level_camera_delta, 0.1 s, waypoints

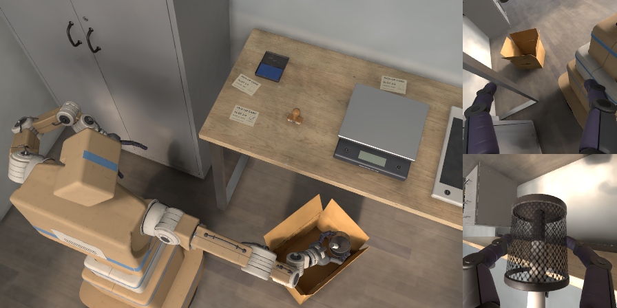R 381 1701 521, 80 41 45, -49 1 87, 72, tips 0 -47 146, 0 42 146. L -434 1614 842, 70 62 -37, -64 30 -70, 126, tips 0 75 146, 0 -74 147. Camera 2439, -2 88 47, 100 2 0

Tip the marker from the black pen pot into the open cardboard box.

R501530500499499500485t500515499i500478496 L500531500500500500500
